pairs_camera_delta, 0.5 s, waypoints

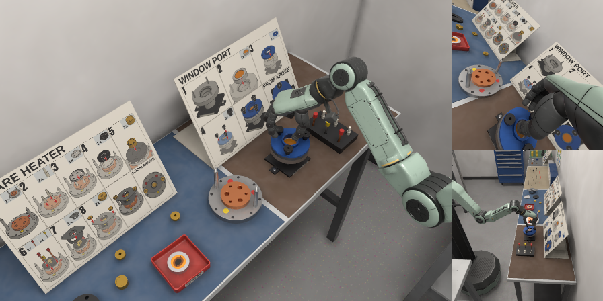R 167 -49 1198, 1 64 76, -94 -25 22, 36, tips 20 29 149, 30 84 150, 8 84 150, -13 48 80. Camera 1899, 0 -65 -76

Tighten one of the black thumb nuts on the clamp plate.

position x=+2 y=+3 z=-3 rotation rx=-0.3 ry=-6.9 rz=-7.9 grip=+1 thumb thumb_x=+0 thumb_y=+0 thumb_z=+0 index index_x=+0 index_y=+0 index_z=+0 middle middle_x=+0 middle_y=+0 middle_z=+0 ring ring_x=+0 ring_y=+0 ring_z=+0
